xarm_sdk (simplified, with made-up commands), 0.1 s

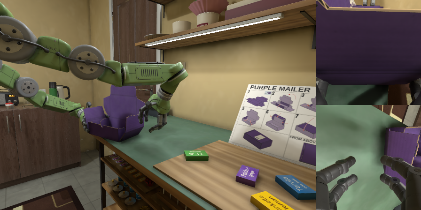R 611 -201 931, -10 51 -85, -26 82 52, 42, tips 19 -29 146, 18 29 147, -18 29 147, -18 -29 146. L 522 112 876, 26 -94 -21, -96 -26 0, 126, tips 18 90 134, 18 -86 139, -18 -72 145, -18 77 143. Base. Camera 159 -803 1136, 63 76 -16, 77 -64 1
right.set_servo_cartesian([611.4, -200.9, 930.7, 148.9, 2.8, -164.3])
right.set_gripper_position(282)
right.move_thumb(18.6, -29.0, 146.2)
right.move_index(18.4, 28.8, 146.6)
right.move_middle(-18.4, 28.8, 146.5)
right.move_ring(-18.4, -28.8, 146.5)
left.set_servo_cartesian([522.1, 112.3, 875.9, 179.6, -77.8, -74.3])
left.set_gripper_position(850)
left.move_thumb(18.3, 89.8, 134.2)
left.move_index(18.4, -85.8, 139.1)
left.move_middle(-18.4, -72.0, 145.4)
left.move_ring(-18.4, 76.6, 143.4)
base.move(0.0, 0.0, 0.0)

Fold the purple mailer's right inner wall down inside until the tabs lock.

right.set_servo_cartesian([610.0, -183.1, 924.5, 146.1, 0.3, -162.9])
right.set_gripper_position(283)
right.move_thumb(18.6, -29.1, 146.2)
right.move_index(18.4, 28.5, 146.8)
right.move_middle(-18.4, 29.2, 146.6)
right.move_ring(-18.4, -28.6, 146.7)
left.set_servo_cartesian([521.7, 112.1, 875.2, 179.3, -77.9, -74.0])
left.move_thumb(18.3, 89.4, 134.5)
left.move_index(18.4, -82.8, 140.7)
left.move_middle(-18.4, -37.0, 151.4)
left.move_ring(-18.4, 35.7, 151.4)
base.move(0.1, 0.0, 0.0)
